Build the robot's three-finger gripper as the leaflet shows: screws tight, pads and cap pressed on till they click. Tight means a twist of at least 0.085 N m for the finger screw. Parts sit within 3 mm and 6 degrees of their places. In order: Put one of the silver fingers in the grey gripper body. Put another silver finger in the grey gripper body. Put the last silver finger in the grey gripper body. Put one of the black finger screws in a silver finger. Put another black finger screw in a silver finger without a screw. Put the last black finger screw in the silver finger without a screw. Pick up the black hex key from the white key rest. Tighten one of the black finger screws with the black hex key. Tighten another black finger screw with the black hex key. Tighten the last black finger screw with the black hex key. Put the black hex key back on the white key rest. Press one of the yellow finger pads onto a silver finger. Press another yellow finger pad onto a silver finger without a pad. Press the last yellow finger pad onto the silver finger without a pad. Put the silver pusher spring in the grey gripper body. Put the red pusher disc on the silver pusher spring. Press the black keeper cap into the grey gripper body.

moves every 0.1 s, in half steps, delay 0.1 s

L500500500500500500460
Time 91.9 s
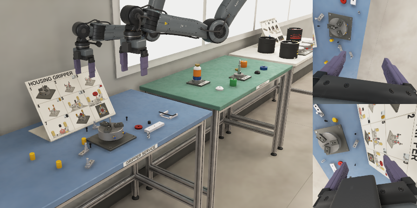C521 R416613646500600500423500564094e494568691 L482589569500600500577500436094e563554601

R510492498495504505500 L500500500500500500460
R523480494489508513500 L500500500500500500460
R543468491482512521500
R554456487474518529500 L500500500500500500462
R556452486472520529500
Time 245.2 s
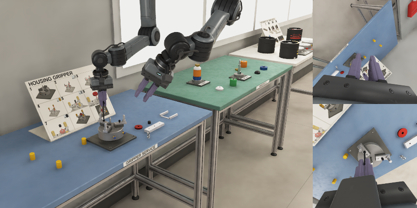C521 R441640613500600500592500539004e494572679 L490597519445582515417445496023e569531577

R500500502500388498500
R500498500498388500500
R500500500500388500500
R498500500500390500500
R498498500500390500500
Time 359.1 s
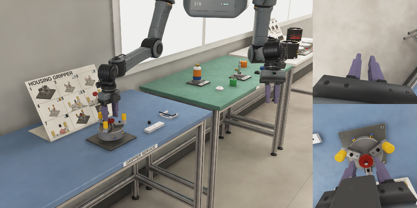C521 R450654607500600499436499423050e497588683 L621624573495590457401500513022e635597681

R550464554500500500484
R564480567
R571500573
R571518573
R569534570
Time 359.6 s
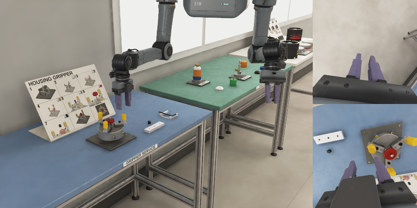C521 R466647623499600499436499423042e511595699 L621624573495590457401500513022e635597681

R563550565
R560558559
R558560560
R557562558
R556562558502500500500
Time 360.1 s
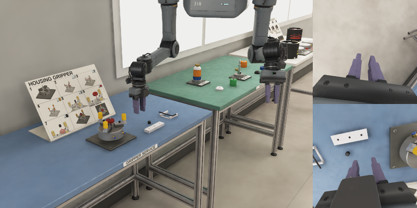C521 R482659638499600499436499423034e521597720 L621624573495590457401500513022e635597681

R547562550e514492550
R535562535e512494530
R524556521e505498513
R509542510e499500502
R503526503e498500499
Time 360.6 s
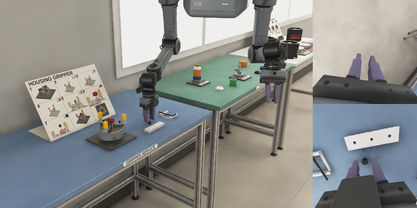C521 R493676650500600500436500423034e524595731 L621624573495590457401500513022e635597681

Re500500498
hold
hold
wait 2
R498500499
R496500499500500498466
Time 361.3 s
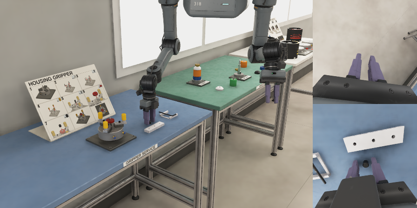C521 R493679650500600500436500423034e524595731 L621624573495590457401500513022e635597681

hold
hold
R500500500
hold
hold
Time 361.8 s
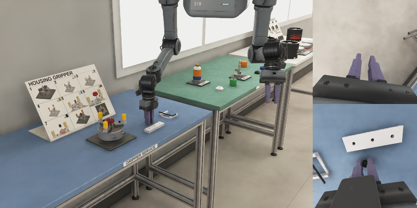C521 R493679650500600500436500423015e524596730 L621624573495590457401500513022e635597681

R500496498
R492480492
R481462482
R467450467
R456442455
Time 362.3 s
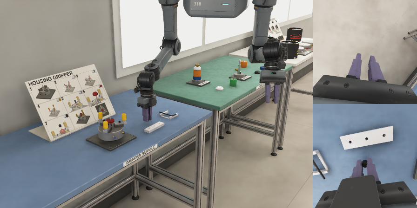C521 R490674647500600500436500423015e524596729 L621624574495590457401500513022e635597681

R447436445
R444436440
R442436440
R440438439
R437444437
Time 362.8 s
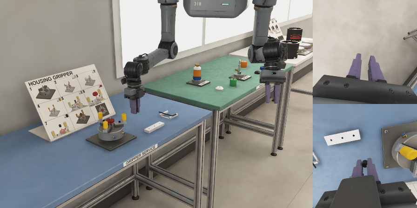C521 R475656632501600500436500423015e519597713 L621624573495590457401500513022e635597681

R434452434
R431468430
R431484428
R437496435
R447504445
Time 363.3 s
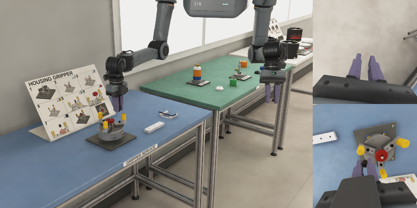C521 R456647613501600500436501423015e505593692 L621624573495590457401500513022e635597681

R464510463
R478510477
R489508490
hold
hold
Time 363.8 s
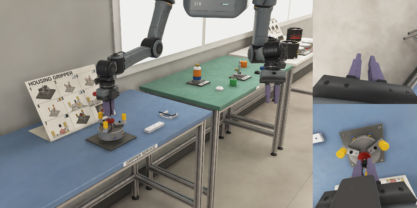C521 R449649606501600500436500423015e497588682 L621624573495590457401500513022e635597681

hold
hold
R502500501
R503502503
R502506501
R500510500
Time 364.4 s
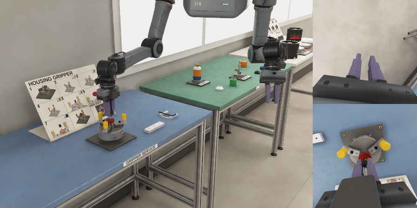C521 R449650606500600500436500423015e497588683 L621624573495590457401500513022e635597681

R500512500
R500510500
R500510500
R500512500
R500512502
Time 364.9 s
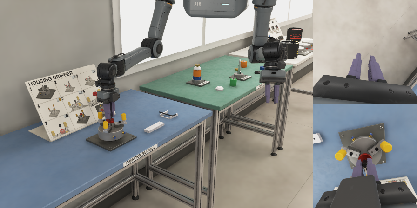C521 R449653606500600500436500423015e497588683 L621624573495590457401500513022e635597681

R500512500
R500512500
R502512501
hold
R502512501
hold
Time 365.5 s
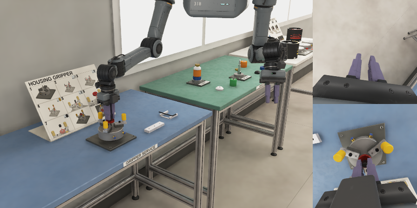C521 R449654606500600500436500423015e497588682 L621624573495590457401500513022e635597681

hold
R502506501
R502500500500500500514
R502500500500500500511
hold
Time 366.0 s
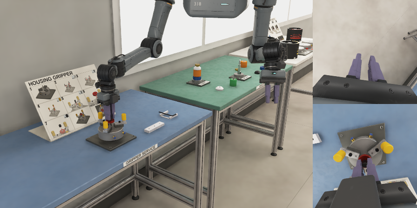C521 R449654606500600500436500423015e497588682 L621624573495590457401500513022e635597681

hold
hold
hold
R500496500
R500478500
R500458500500500500540
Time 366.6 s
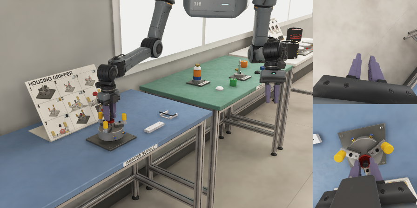C521 R450654606500600500436500423026e497588682 L621624573495590457401500513022e635597681

R498438500500500500540
R498424500500500500540
R500424500500500500540
R500436498500500500540
R500454500502500500538
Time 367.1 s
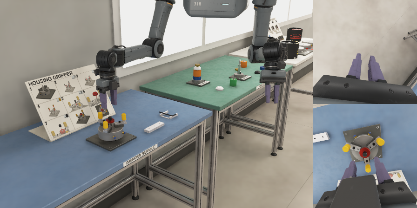C521 R449637606500600499436499423056e499588682 L621624573495590457401500513022e635597681

R500468500
hold
R500496500
hold
R500500500
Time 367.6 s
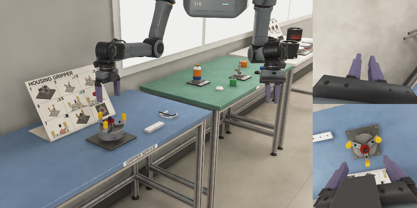C521 R449629606500600500436500423094e498588681 L621624573495590457401500513022e635597681

hold
hold
hold
hold
hold
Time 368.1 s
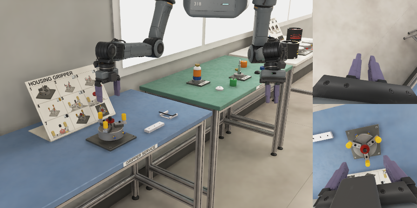C521 R449629606500600500436500423094e498588681 L621624573495590457401500513022e635597681

hold
hold
hold
hold
hold
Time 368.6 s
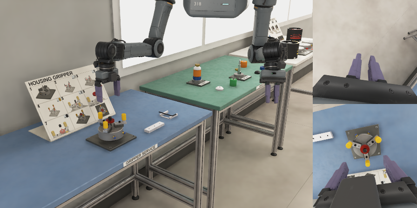C521 R449629606500600500436500423094e498588681 L621624573495590457401500513022e635597681

done
